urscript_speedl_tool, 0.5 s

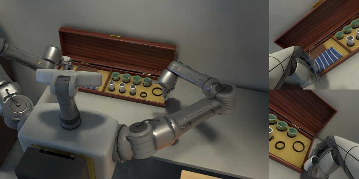R 191 1270 1205, 0 100 0, 33 0 94, 24, tips 15 30 134, 25 70 135, 7 71 135, -11 46 60. L -341 1220 1286, -2 100 -9, -23 -9 -97, 9, tips 17 -38 135, 24 -63 135, 6 -63 136, -11 -64 132. Base. Camera 1382, 1 72 70, 100 -2 0

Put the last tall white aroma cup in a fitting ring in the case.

speedl(in_tool([0.143, 0.042, 0.003, 0.00, 0.00, -0.09]), a=5) # right
rq_move(233) # right
set_thumb([-0.002, 0.000, -0.002]) # right
set_index([0.000, 0.000, 0.000]) # right
set_middle([0.000, 0.000, 0.000]) # right
set_ring([0.000, 0.000, 0.000]) # right
speedl(in_tool([-0.001, 0.000, 0.000, 0.00, 0.00, 0.00]), a=5) # left
rq_move(233) # left
set_thumb([0.000, 0.000, 0.000]) # left
set_index([0.000, 0.000, 0.000]) # left
set_middle([0.000, 0.000, 0.000]) # left
set_ring([0.000, 0.000, 0.000]) # left
set_base([0.000, 0.000, 0.000])
